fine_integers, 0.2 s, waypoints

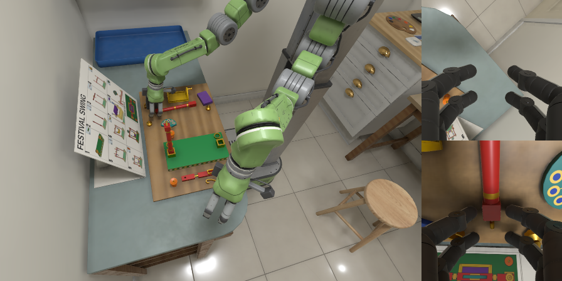R 606 -21 31, 21 1 -98, -8 100 0, 33, tips 18 -24 146, 18 24 147, -18 24 147, -18 -24 147. L 479 543 269, 26 22 -94, 61 72 34, 36, tips 18 26 147, 18 -26 146, -18 -26 146, -18 26 146. Base. Camera 579 673 813, -21 -51 -84, -96 27 8
60577,-2055,3054,-1136,29316,94,3251,1843,-2425,14636,1842,2427,14677,-1842,2426,14677,-1842,-2426,14675,47911,54303,26916,10225,27554,4533,3579,1842,2583,14659,1842,-2595,14640,-1842,-2590,14647,-1842,2578,14640,0,0,0

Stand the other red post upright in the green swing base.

60608,-2120,2755,-1128,29289,102,3304,1843,-2459,14583,1842,2461,14685,-1842,2460,14685,-1842,-2461,14683,47899,54309,26913,10223,27554,4528,3637,1842,2572,14657,1842,-2694,14633,-1842,-2550,14655,-1842,2545,14654,0,-8,-2
